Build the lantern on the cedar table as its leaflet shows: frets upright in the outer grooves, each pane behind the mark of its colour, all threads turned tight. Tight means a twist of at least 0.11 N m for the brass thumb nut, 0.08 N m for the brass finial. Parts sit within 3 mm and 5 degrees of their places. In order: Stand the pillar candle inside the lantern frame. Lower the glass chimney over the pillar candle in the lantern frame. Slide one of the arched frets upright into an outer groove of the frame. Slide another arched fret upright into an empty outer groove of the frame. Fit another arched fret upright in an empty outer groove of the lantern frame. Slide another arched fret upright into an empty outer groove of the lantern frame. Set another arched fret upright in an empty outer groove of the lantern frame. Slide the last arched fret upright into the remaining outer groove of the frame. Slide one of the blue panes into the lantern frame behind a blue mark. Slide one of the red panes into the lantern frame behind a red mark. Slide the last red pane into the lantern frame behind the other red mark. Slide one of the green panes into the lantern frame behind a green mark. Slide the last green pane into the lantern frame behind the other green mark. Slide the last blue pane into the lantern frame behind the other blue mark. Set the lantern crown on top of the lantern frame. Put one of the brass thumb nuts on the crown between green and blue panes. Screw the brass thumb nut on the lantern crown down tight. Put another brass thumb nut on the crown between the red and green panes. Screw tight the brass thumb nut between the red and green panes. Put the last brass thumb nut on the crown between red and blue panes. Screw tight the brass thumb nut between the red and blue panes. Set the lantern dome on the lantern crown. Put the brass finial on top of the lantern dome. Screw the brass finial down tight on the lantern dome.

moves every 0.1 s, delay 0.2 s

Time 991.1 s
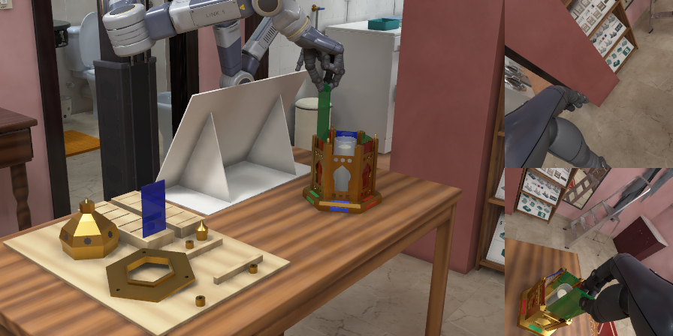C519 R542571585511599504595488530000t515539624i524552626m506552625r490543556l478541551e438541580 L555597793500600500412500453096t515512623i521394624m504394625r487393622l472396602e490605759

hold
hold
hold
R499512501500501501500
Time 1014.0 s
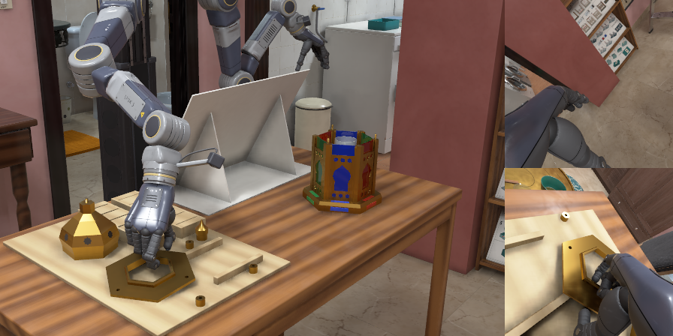C519 R462635504503599510478511403028t516517606i516577607m506544574r490541566l478539559e418563584 L555597792500600500412500453096t515512623i521394624m504394625r487393622l472396602e489605759

Rt501505500i501495501
hold
Ri500495500
Rt500502500i500495500
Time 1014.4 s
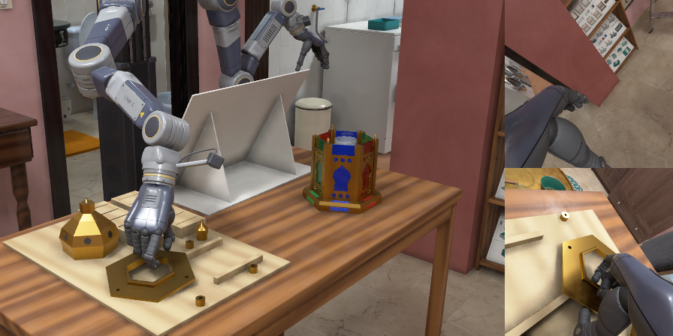C519 R462636504503599510478511403023t517520607i517573608m506544574r490541566l478539559e417563584 L555597793500600500412500453096t515512623i521394624m504394625r487393622l472396602e489605759

Ri500499500
Rt500501500
Rt500504500
hold
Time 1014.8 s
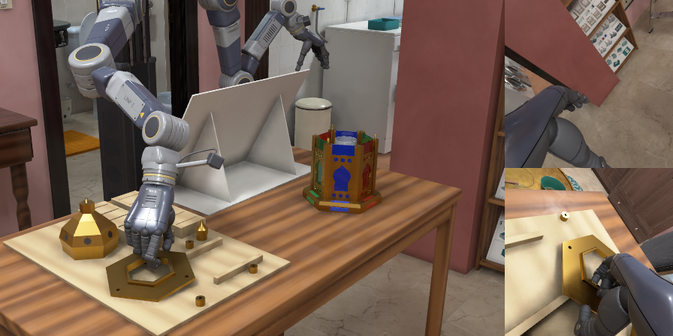C519 R462636504503599510478511403020t517522607i517571608m506544574r490541566l478539559e417563584 L555597793500600500412500453096t515512623i521394624m504394625r487393622l472396602e489605759

Rt500503499i501495498m500500499r500500499
Rt501507497i502490496m500500497r500500497l501500497
Rt501511496i502486494
Rm500500497r500500497
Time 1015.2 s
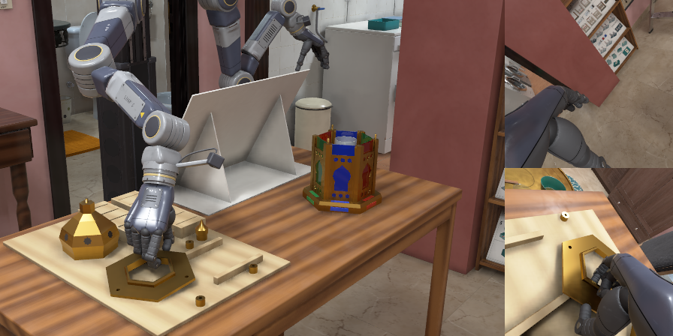C519 R462635504503599510478511403018t517524606i517571608m506544573r490541565l479539559e417563584 L555597793500600500412500453096t515512623i521394624m504394625r487393622l472396602e489605759

R500497501t501513496i502487495m500500497r500500497l501500498
R500495501m500500497l501500498
R499490501m500500497r500500497l500500498
R499486501m500500497r500500497l500500498
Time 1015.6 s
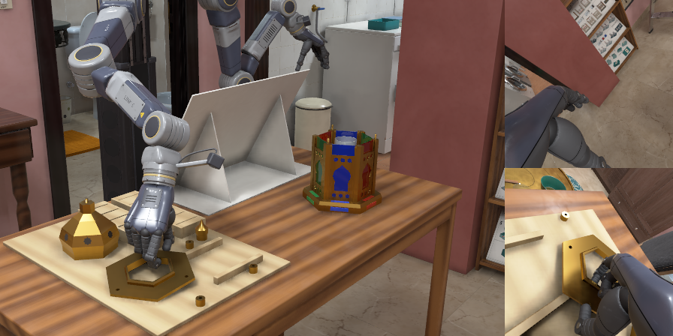C519 R462635504503599511478511403018t517524607i517570608m506544569r490540562l479539556e417563584 L555597792500600500412500453096t515512623i521394624m504394625r487393622l472396602e489605759

R500475502500499500500e493488495
R503460504499497500500m500500497r500501497l500501498
R512456514498490500500
R528465529498479500500m500500497l500501498
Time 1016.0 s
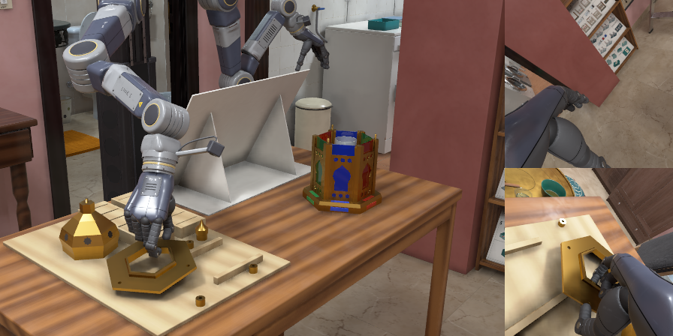C519 R463625504503599511480511403018t517524607i517570608m506544566r491540559l479540553e413558583 L555596792500600500412500453096t515512623i521394624m504394625r487393622l472396602e489605759

R539474539498472500500m500501498r499501498e485496501
R542478543498469500500e489496501
R542478543498469499500e493496500
R542478543498469499500r500502499l500501499e498496499
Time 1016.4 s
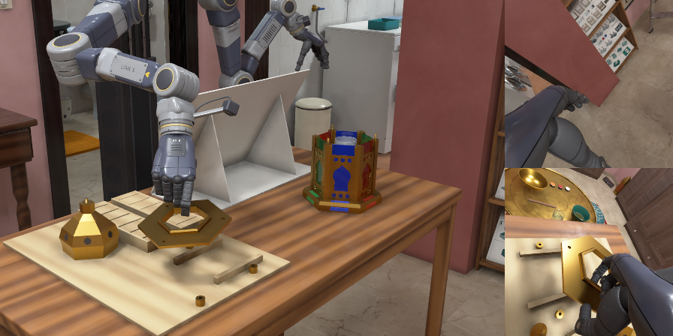C519 R478613519499600508517508402018t517524607i517570608m506545563r490542556l479541551e406556583 L555597793500600500412500453096t515512623i521394624m504394625r487393622l472396602e489605759

R541478543498468499500e503496498
R542478543498468498500e507494497
R541479542499469498500e511494496
R541480542499469498500e515495496
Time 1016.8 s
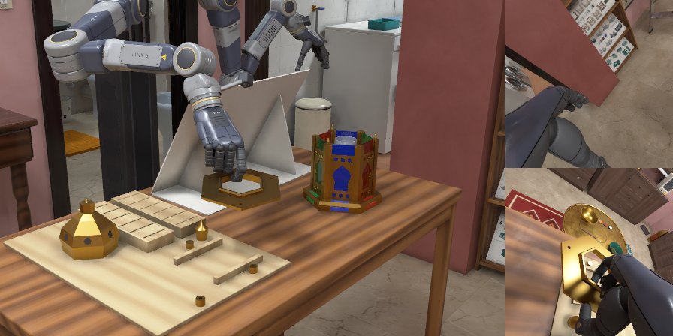C519 R496604537497600505560505420018t517524607i517570608m506545563r490543555l478542550e406554582 L555596793500600500412500453096t515512623i521394624m504394625r487393622l472396602e489604759

R541479542499469498500e519495496
R541479542499469498500e523494496
R541480542499469497500e526496497
R541480542499469497500e531496498
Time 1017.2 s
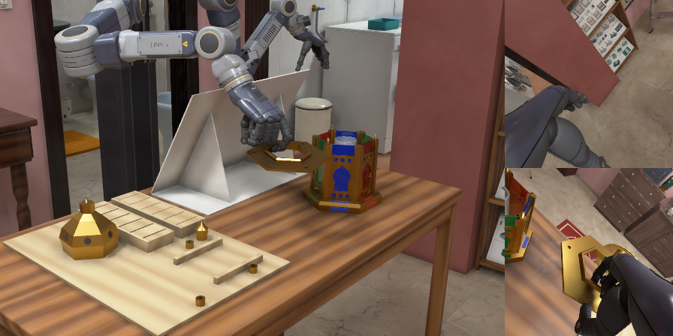C519 R514596555498600502590503456018t517524607i517570608m506545563r490543555l478542550e415551580 L555597793500600500412500453096t515512623i521394624m504394625r487393622l472396602e489604759

R540480542499469497500e534496500
R540480542500469497500e539495502
R538488540500471497500e541498505
R535500537499473497500e540504509
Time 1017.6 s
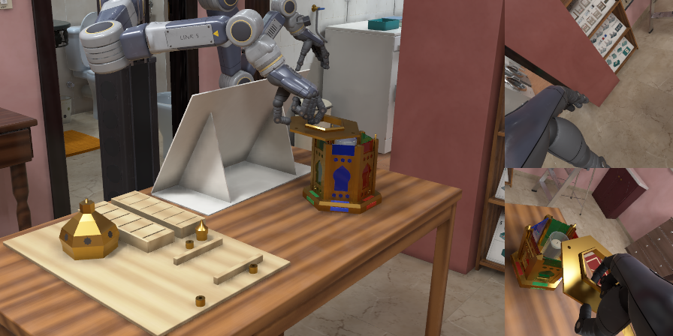C519 R532588573500600501600500502018t517524607i517570608m506545563r490543555l478542550e430549580 L555597793500600500412500453096t515512623i521394624m504394625r487393622l472396602e489605759

R526513528499479498500e531508510
R513522514500489499500e516511508
R502519503
R498508500
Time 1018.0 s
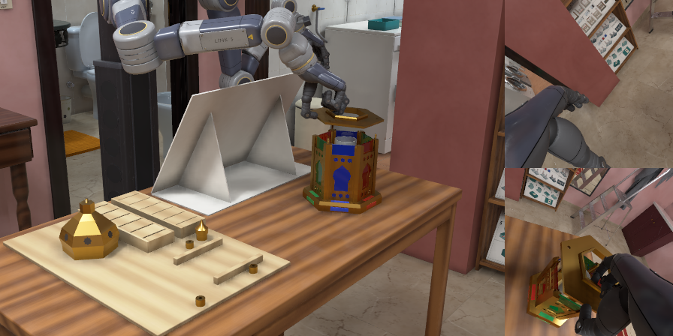C519 R544593585502600501595498532018t517524607i517570609m506545563r490543555l478542550e443551584 L555597793500600500412500453096t515512623i521394624m504394625r487393622l472396602e489605759

hold
hold
R499499501500500499500
R499501500499501497500
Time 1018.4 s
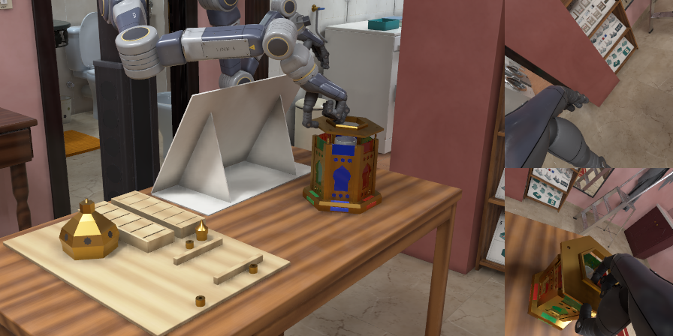C519 R544595585502600501595498532017t517525606i517570609m506545563r490543555l478542550e443553584 L555597793500600500412500453096t515512623i521394624m504394625r487393622l472396602e489604759

R497504500497502495500
R496505501497502495500
R497505501498502496500
R499504501
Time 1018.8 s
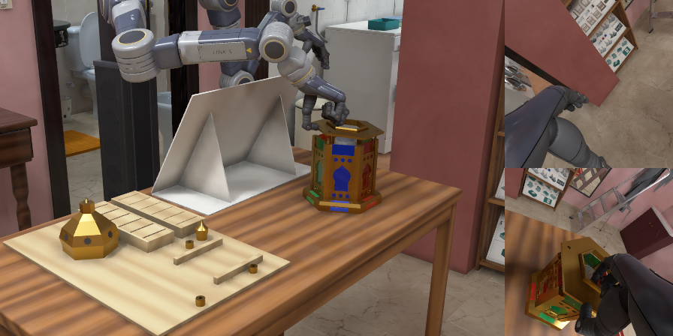C519 R543597585507600497595494530017t517525606i517570609m506545563r490543555l478542550e440555584 L555597793500600500412500453096t515512623i521394624m504394625r487393622l472396602e489604759

R499501501500500499500
hold
R499498500
hold
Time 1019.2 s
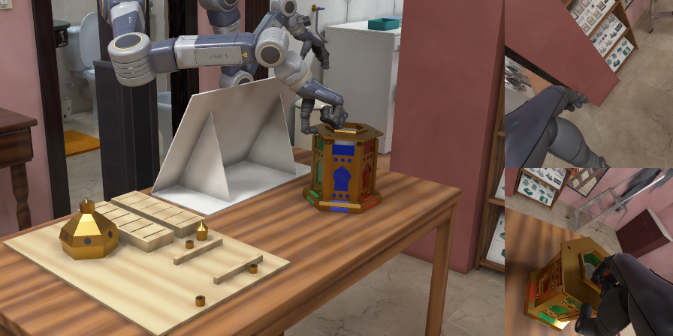C519 R543598585508600497595493530017t517525606i517570609m506545563r490543555l478542550e439557584 L555597793500600500412500453096t515512623i521394624m504394625r487393622l472396602e489604759

R499498501500499498500
R499498501500499496500
R499498500500499496500
hold
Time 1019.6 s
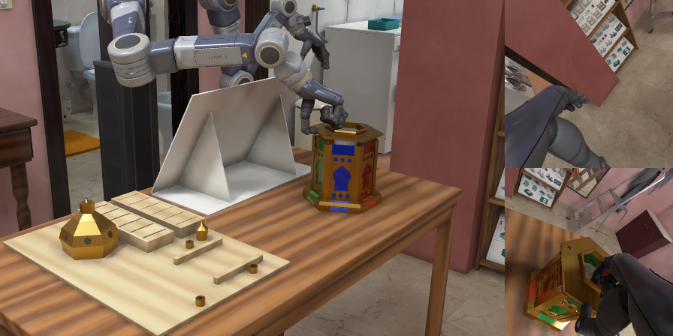C519 R544598585511599497595491530017t517525606i517570609m506545563r490543555l478542550e438558584 L555597793500600500412500453096t515512623i521394624m504394625r487393622l472396602e489604759

hold
hold
R498500501t502510497i502486493
R498501501
R498502501
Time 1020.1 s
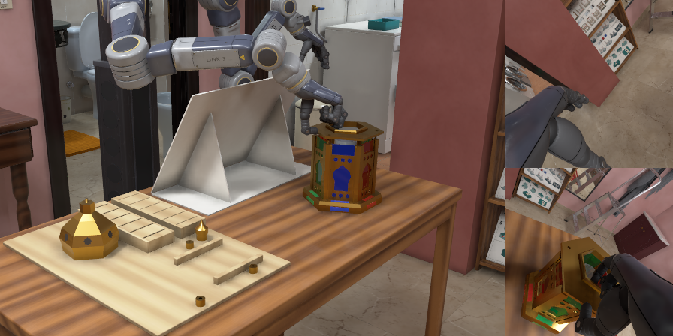C519 R544598585512599497595490531017t517525606i517570609m506545563r490543555l478542550e437558584 L555597793500600500412500453096t515512623i521394624m504394625r487393622l472396602e489604759

R499502501
R499501501
hold
hold
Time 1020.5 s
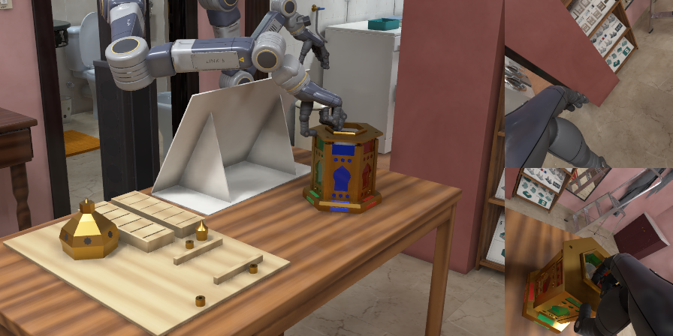C519 R544600585512599497595490531017t518524606i517569608m506545563r490543555l478542550e437559585 L555597793500600500412500453096t515512623i521394624m504394625r487393622l472396602e489604759

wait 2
R498496501
R498493501
R499491501
R499492501
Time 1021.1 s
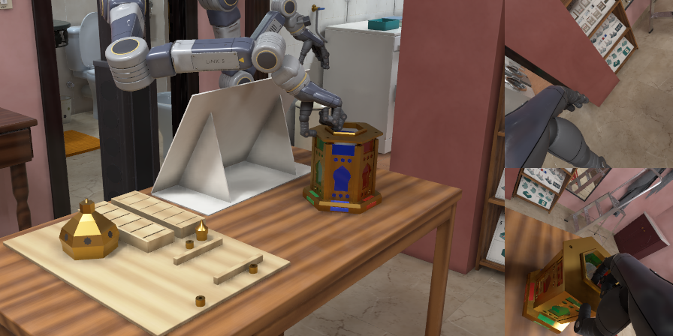C519 R543599585512599497595490531018t518524606i517569608m506545563r490543555l478542550e437559584 L555597793500600500412500453096t515512623i521394624m504394625r487393622l472396602e489604759

R499494500
hold
R499498500
hold
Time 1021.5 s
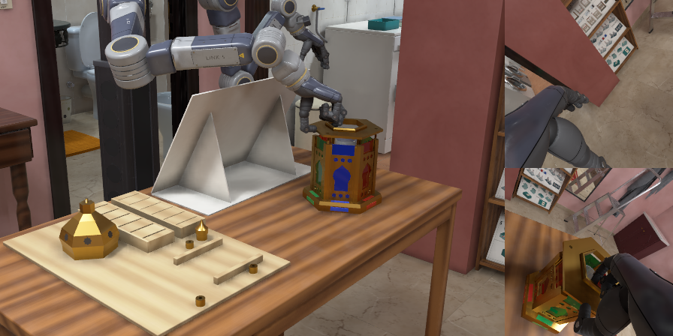C519 R543597585512599497595490531018t518524606i517569608m506545563r490543555l478542550e437558584 L555597793500600500412500453096t515512623i521394624m504394625r487393622l472396602e489604759

hold
R499499501498498500500
R500500501497496500500t499511497
R500501500e504496499
R499501500
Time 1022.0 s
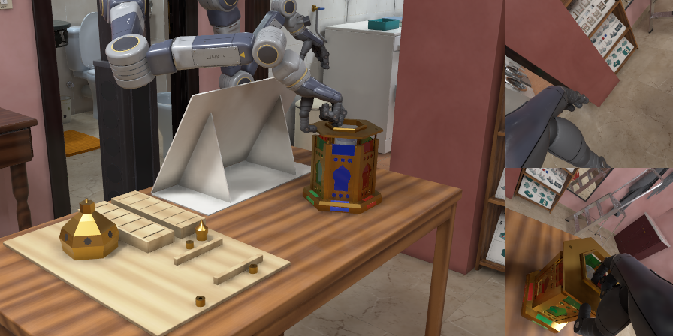C519 R544598585511599494594491534018t518524606i517569608m506545563r490543555l478542550e438558584 L555597793500600500412500453096t515512623i521394624m504394625r487393622l472396602e489604759

R498500501500500500500
hold
hold
hold
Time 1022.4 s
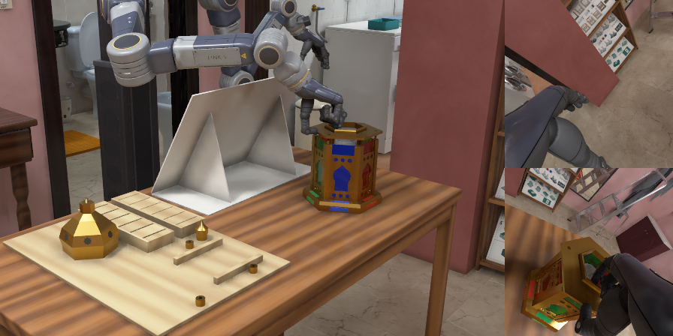C519 R543598585511599494593492535018t517524606i517569608m506545563r490543555l478542550e438557584 L555597793500600500412500453096t515512623i521394624m504394625r487393622l472396602e489605759

R499498501502502499500
R499498501503504499500
R499498500502503499500
hold
hold
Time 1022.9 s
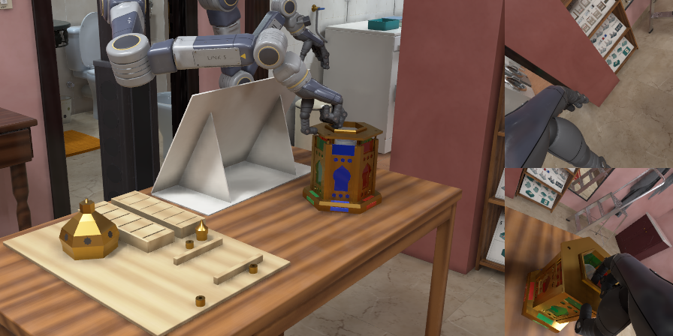C519 R544598585511599496595491531018t517524606i517569608m506545563r490543555l478542550e437557584 L555597793500600500412500453096t515512623i521394624m504394625r487393622l472396602e489605759

R499500501
R499502501500501499500
R499503501
R499502500
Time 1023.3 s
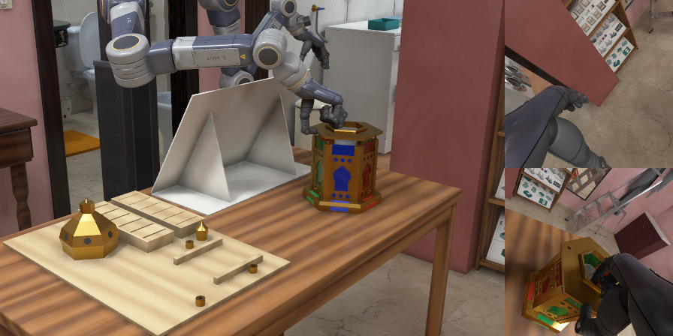C519 R544599585511599496595491531018t517524606i517569608m506545563r490543555l478542550e437558584 L555597793500600500412500453096t515512623i521394624m504394625r487393622l472396602e489605759

hold
hold
hold
R499500501
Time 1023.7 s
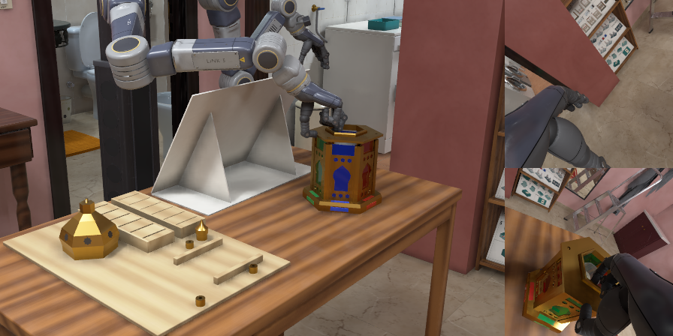C519 R544600585511599496595490530018t516524606i517569608m506545563r490543555l478542550e437558584 L555597793500600500412500453096t515512623i521394624m504394625r487393622l472396602e489605759

R499502501501500500500
R499504501
R499503500
R499501500
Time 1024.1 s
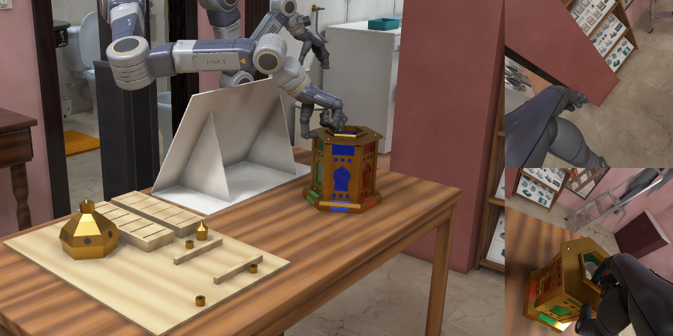C519 R544601585511599497595491530018t516524606i517569608m506545563r490543555l478542550e438559585 L555597793500600500412500453096t515512623i521394624m504394625r487393622l472396602e489605759

hold
R499499501
hold
R499500501t501508498i502490495
Rt501503500i501496499
Rt500499500i500501500
Rt500498500i500502500
Rt499497500i499503499
hold
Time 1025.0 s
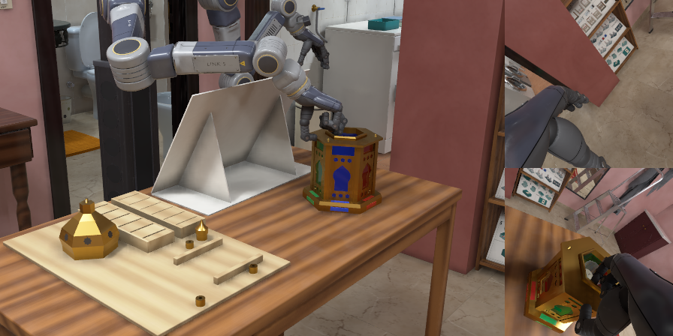C519 R544602585511599497595490530020t516523606i517572609m506545563r490543555l478542550e438559585 L555597793500600500412500453096t515512623i521394624m504394625r487393622l472396602e489605759

R499499500
Rt500499500
R499497500m500500501
R499486500t501500500m500499505r500499502l500499503
R499475501m500500506r500498506l501497504
R499471501m500500506r500498504l501498506
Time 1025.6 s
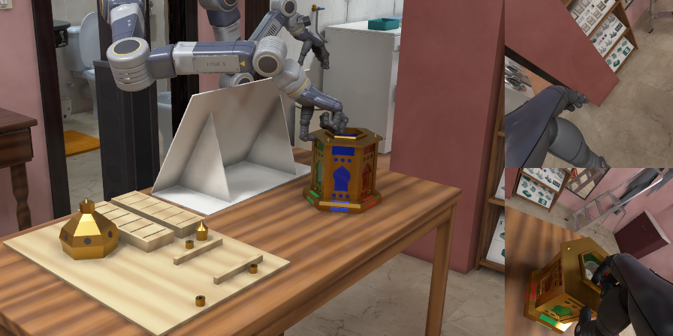C519 R544601585511599497595490530024t516520606i516573608m506545564r490543556l478542550e438559585 L555597793500600500412500453096t515512623i521394624m504394625r487393622l472396602e489605759

R499473501m500500506r500498506l500499503e503484495
R499484500m500499505r500499505l500500502
Rr500499505l500500502
R499499500r500500502
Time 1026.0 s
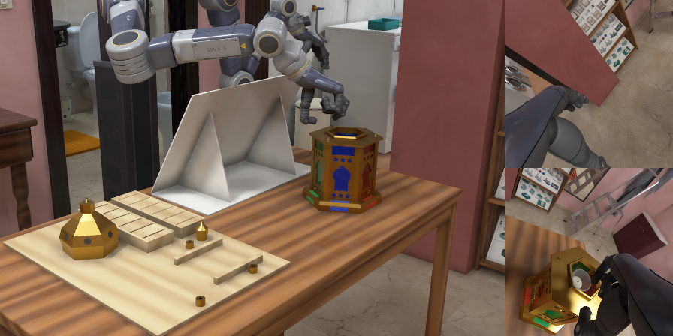C519 R544590585511599497595490530023t516521606i516573608m506544572r490541562l478539556e438553583 L555597793500600500412500453096t515512623i521394624m504394625r487393622l472396602e489605759

Rr500500501
Rr500500501l500500501
Rt500498504i500503506m500500505
Rt502490513i501513514m499502521
Rt500479517i503524516m499523542l501500501
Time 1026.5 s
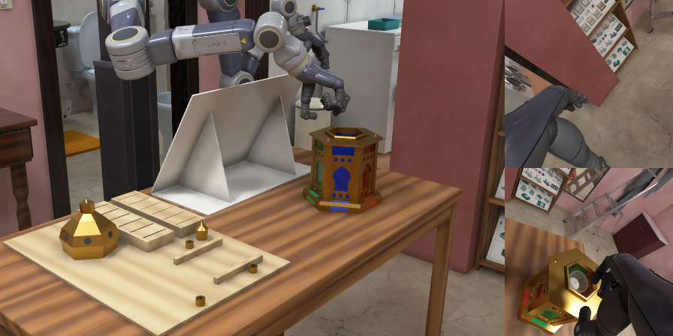C519 R544590585511599497595490530023t517521606i516574608m506543574r490540566l478539558e438553583 L555597793500600500412500453096t515512623i521394624m504394625r487393622l472396602e489605759

Rt499472512i504527509m500555544
Rt499477504i505515503m501554529
Rt499487500i505504501l500500501
Rt499495499i504502499m501518500
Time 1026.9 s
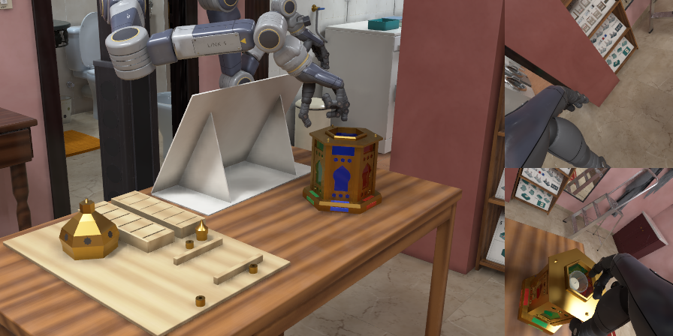C519 R544590585511599497595490530078t517496624i519602625m505578622r490540566l479539559e438553583 L555597793500600500412500453096t515512623i521394624m504394625r487393622l472396602e489605759

Ri502503500
Rt499500500m500506500
hold
hold
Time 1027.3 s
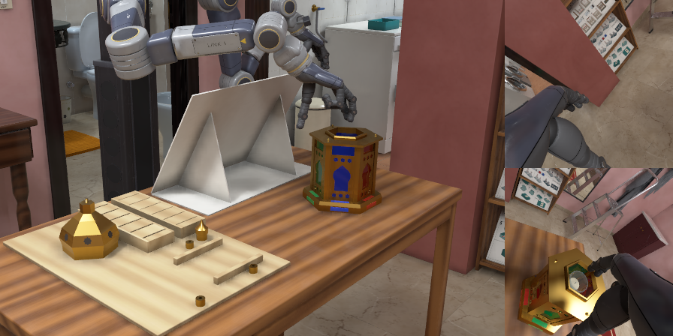C519 R544590585511599497595490530096t516488623i524605624m506605625r490540566l479539560e438553583 L555597793500600500412500453096t515512623i521394624m504394625r487393622l472396602e489605759

R492496497500501500500t500505502i500492502m500496500
R483493493500502500500t500512502i500483502m500488500
R469497486500504500500t500511501
R457503480501505501500t500512500i500489500m500488500
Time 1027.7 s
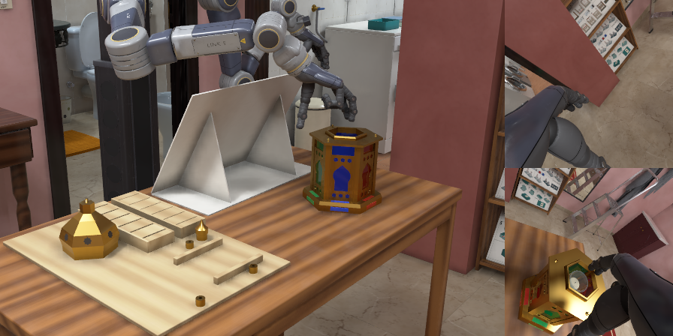C519 R542589584511599497595490529096t515491624i524602625m506604625r490540566l479539560e435553582 L555597793500600500412500453096t515512623i521394624m504394625r487393622l472396602e489605759

R451507477501506501500t500509500i500491500m500488500e458509500
R451508476501506501500t500510500i500490500m500488500e457507502
R451508476500506501500t500512500i500489500m500488500e458507505
R452508475500508501500i500489500m500488500e461508508
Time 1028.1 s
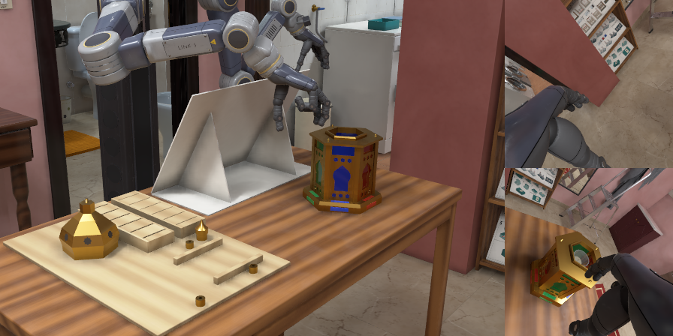C519 R524590575510599497597491521066t515505625i524585626m506588625r490540566l479539560e417557582 L555597793500600500412500453096t515512623i521394624m504394625r487393622l472396602e489605759

R454508472501510501500t500509500i500487500m500488500e464507510
R456509469501513502500t500509500i500488500m500488500e469506510
R459510466502516502500t500510500i500493500m500489500e473504510
R462510462502519502500t500511500i500496500m500494500e479502508
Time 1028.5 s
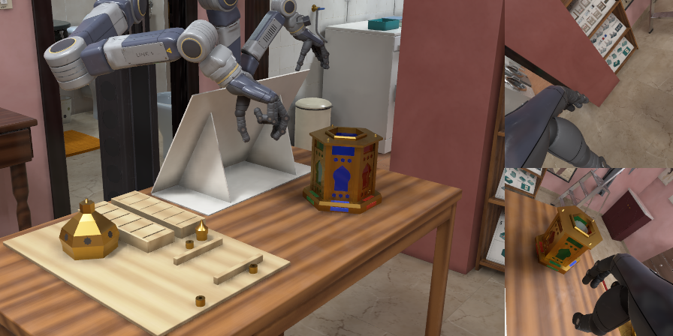C519 R503594563509600496599492508040t515517625i524570626m506573626r490540566l479539560e400560586 L555597793500600500412500453096t515512623i521394624m504394625r487393622l472396602e489604759

R466511459502523502500t500501499i500497499m500499499e484500506
R469511458501525502500t501508498i499494498m500495498r500500498l500500499e489499504
R472510457501526502500t500503499i500498499m500498499r500500499l501500500e494498502
R474512457502526502500t501512498i499496499m500495499r500500498l500500498e499498499
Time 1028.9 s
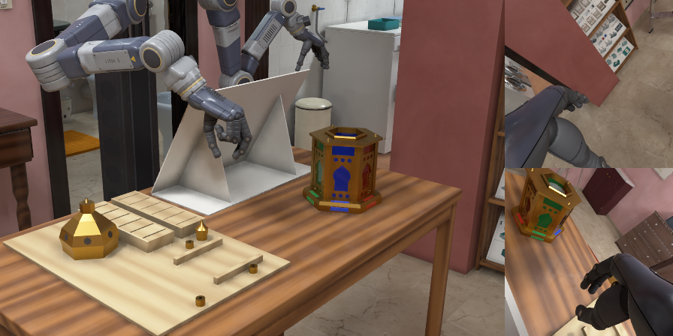C519 R487599546505600498597495477024t515526624i524563625m506566625r490540566l479539560e392561589 L555597793500600500412500453096t515512623i521394624m504394625r487393622l472396602e489605759

R477520460502525502500t501516495i499494498m500493498r500500497l501500497e503501499
R480529465501522502500t502519494i499492498m500492497e506505500
R486538476500515501500t499493502i501505501m500504501r500500502l500500502e508512502
R492543487500508501500m500507503r500500502l500500502e509516504
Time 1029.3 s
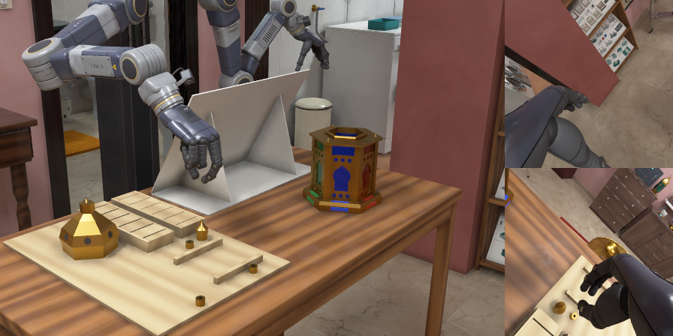C519 R477607528501600500582499442003t516540621i523557623m506558623r490540563l479539557e393561589 L555597793500600500412500453096t515512623i521394624m504394625r487393622l472396602e489604759

R497536495e508514504
R499525499499501500500i500503501r500500501l500500501
R500512501
R500503502
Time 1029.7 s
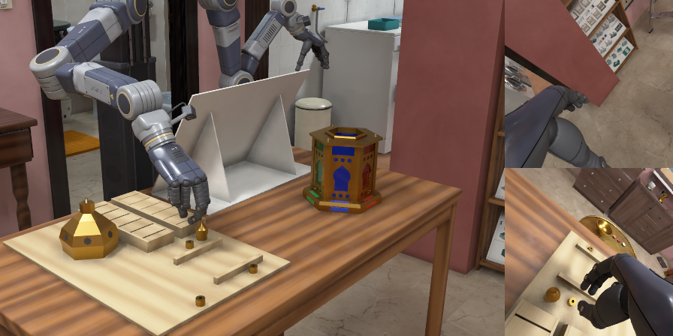C519 R473623522500600501575501433018t515531624i524563625m506564625r490540565l479539559e396567591 L555597792500600500412500453096t515512623i521394624m504394625r487393622l472396602e489605759

hold
hold
R499508499
R499517498
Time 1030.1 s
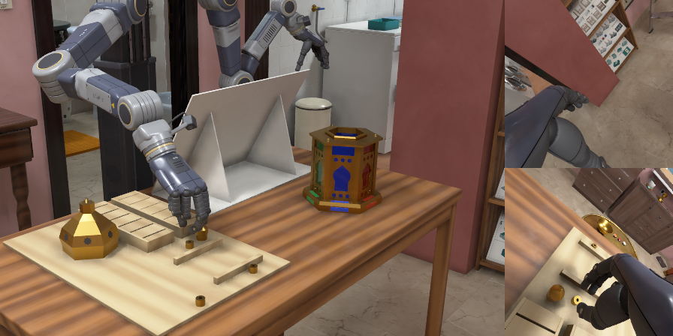C519 R474625522500600500574500433019t515530624i524564625m506564625r490540566l479539560e396568591 L555597793500600500412500453096t515512623i521394624m504394625r487393622l472396602e489604759

R500520499
R500517501
R499509501
R499503501500500501500
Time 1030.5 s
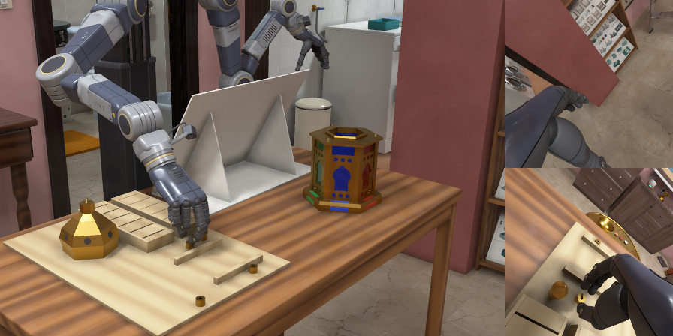C519 R473632522500600500574500433019t515530624i524564625m506564625r490540566l479539560e399571592 L555597793500600500412500453096t515512623i521394624m504394625r487393622l472396602e489604759

hold
Rm500503501
hold
R499503501m501504502
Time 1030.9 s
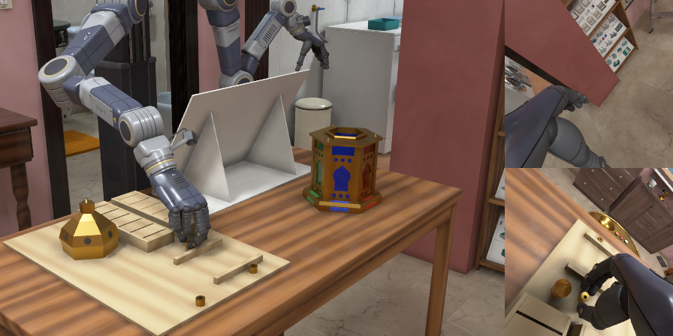C519 R473633522500600500574500433018t515530624i524564625m506561624r490540566l479539560e399571592 L555597793500600500412500453096t515512623i521394624m504394625r487393622l472396602e489604759

R499504501m501505502
hold
Rm500506502
hold
Rm500507502
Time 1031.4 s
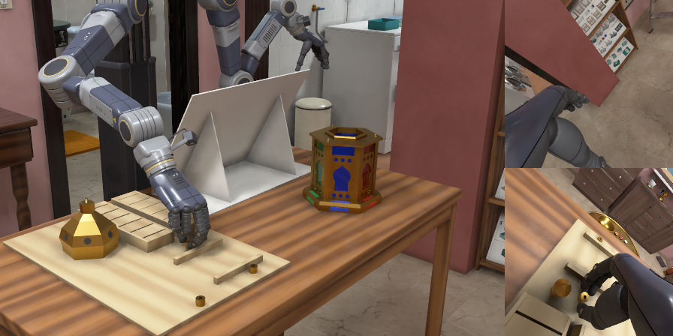C519 R473633522500600499574499433018t515530624i524564625m506561624r490540566l479539560e399571592 L555597793500600500412500453096t515512623i521394624m504394625r487393622l472396602e489604759

Rt500504500i500496500m500500502
Ri500495500m500498501
Rt500504500i500495500m500497501
Rt500504500i500495500m500495500
Rt500504500i500495500
R498505502t500499500i500494500m500495500
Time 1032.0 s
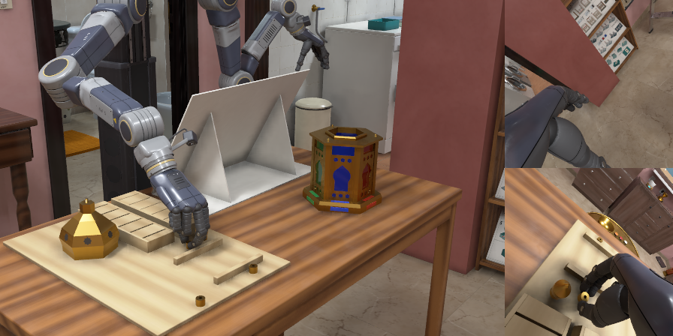C519 R474633521500600499574499433011t515533624i524559626m506559625r490540566l479539560e399571592 L555597793500600500412500453096t515512623i521394624m504394625r487393622l472396602e489604759

Rt500503499i500497499m500498499
Rt501511496i499495497m500496497r500501498l500500498
Rt502520493i498493496m500495496r500500497l501500497
Rt502522492i498492497m500493497
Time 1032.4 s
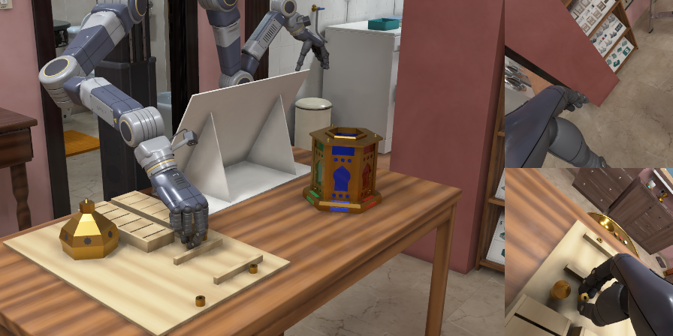C519 R474633521500600499574499433008t515533625i524555626m506556625r490540566l479539560e399571592 L555597793500600500412500453096t515512623i521394624m504394625r487393622l472396602e489605759

R499502502t502520493r500500497l501501497
R499492502i498491497r500500497
R499481501l500500498e495490495
R499471500i497490496m499491496r500500497l500500498e493486494
